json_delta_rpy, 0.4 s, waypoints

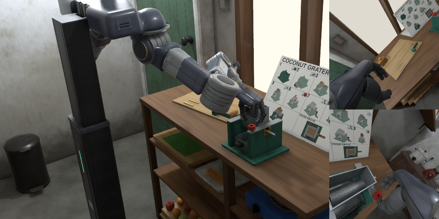R 390 -329 179, 0 0 -100, 52 -85 0, 32, tips 15 24 123, 24 71 125, 6 70 125, -10 40 66, -21 39 59. L 302 333 307, 0 0 -100, -98 20 0, 33, tips 15 -23 124, 23 -71 126, 7 -71 126, -10 -41 66, -21 -39 60. Base. Camera -478 -1396 870, 40 82 -42, 87 -48 -10

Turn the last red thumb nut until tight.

{"right": {"position": {"x": 0.1, "y": 0.5, "z": -20.3}, "rotation": {"roll": -0.1, "pitch": 0.1, "yaw": -0.5}, "grip": 0.27, "thumb": {"thumb_x": 0.0, "thumb_y": -0.6, "thumb_z": 1.0}, "index": {"index_x": -0.4, "index_y": 0.0, "index_z": 0.5}, "middle": {"middle_x": 0.0, "middle_y": 1.0, "middle_z": 0.9}, "ring": {"ring_x": 0.0, "ring_y": -0.2, "ring_z": 1.0}, "little": {"little_x": -0.1, "little_y": 0.0, "little_z": 1.0}}, "left": {"position": {"x": 0.2, "y": -0.1, "z": -0.1}, "rotation": {"roll": -0.1, "pitch": 0.0, "yaw": 0.0}, "thumb": {"thumb_x": 0.2, "thumb_y": -0.1, "thumb_z": 0.0}, "middle": {"middle_x": 0.0, "middle_y": 0.6, "middle_z": 0.0}, "ring": {"ring_x": 0.0, "ring_y": -0.2, "ring_z": -0.6}, "little": {"little_x": 0.3, "little_y": 0.0, "little_z": 0.1}}, "base": {"forward": 0.0, "left": -0.1, "turn_left": 0.0}}
